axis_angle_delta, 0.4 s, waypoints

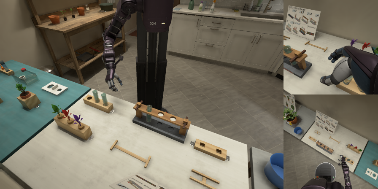R 334 -254 183, 26 47 -84, 88 -47 1, 50, tips 13 8 105, 20 70 105, 5 70 106, -8 34 55, -18 33 50. Base. Camera 1035 -156 724, -75 5 -66, 7 100 0

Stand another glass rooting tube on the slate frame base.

position: -4.9 -15.8 -1.4; rotation: 0.02 0.02 -1.00 20.3; gripper: 5.0; thumb: 0.0 -0.1 0.0; index: 0.0 0.0 0.0; middle: 0.0 0.0 0.0; ring: 0.0 0.0 0.0; little: 0.0 0.0 0.0
base: 0.0 0.0 0.0
